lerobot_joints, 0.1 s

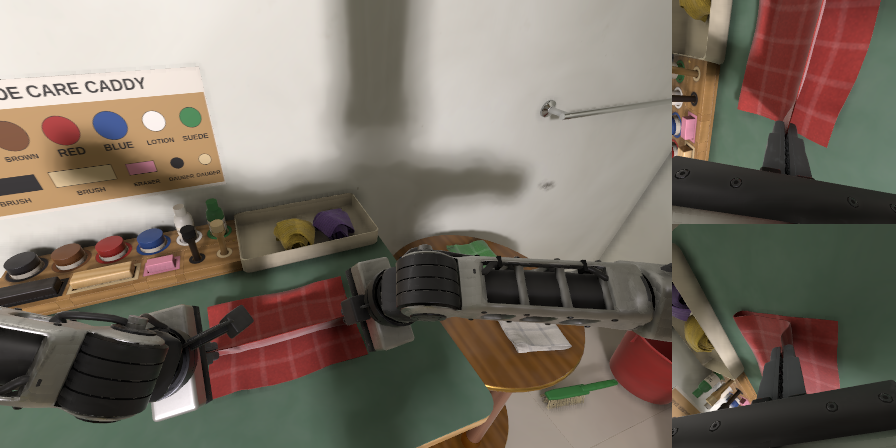R joints 60 46 -82 122 38 -67 -21, 442 -94 840, 51 26 -82, -82 -13 -55, 2. L joints 97 37 -127 130 34 -65 29, 412 119 839, 57 -9 -82, -82 -13 -56, 2. Torso joints 377. Base. Head -10 37. Camera 126 -15 1265, 79 -14 -60, -17 -99 0
{"right_j1.pos": 60.4, "right_j2.pos": 45.6, "right_j3.pos": -82.2, "right_j4.pos": 122.0, "right_j5.pos": 37.8, "right_j6.pos": -67.1, "right_j7.pos": -21.2, "right_grip.pos": 2, "left_j1.pos": 97.5, "left_j2.pos": 37.0, "left_j3.pos": -126.7, "left_j4.pos": 129.6, "left_j5.pos": 33.8, "left_j6.pos": -65.2, "left_j7.pos": 29.1, "left_grip.pos": 2, "t1.pos": 377.3, "forward.pos": 0.0, "left.pos": 0.0, "turn_left.pos": 0.0, "pan.pos": -9.9, "tilt.pos": 37.1}

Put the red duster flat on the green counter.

{"right_j1.pos": 57.7, "right_j2.pos": 46.4, "right_j3.pos": -84.1, "right_j4.pos": 122.6, "right_j5.pos": 33.0, "right_j6.pos": -65.1, "right_j7.pos": -19.2, "right_grip.pos": 3, "left_j1.pos": 93.1, "left_j2.pos": 36.5, "left_j3.pos": -127.1, "left_j4.pos": 129.9, "left_j5.pos": 28.5, "left_j6.pos": -67.3, "left_j7.pos": 31.7, "left_grip.pos": 2, "t1.pos": 377.6, "forward.pos": 0.1, "left.pos": 0.1, "turn_left.pos": 0.0, "pan.pos": -9.9, "tilt.pos": 37.0}
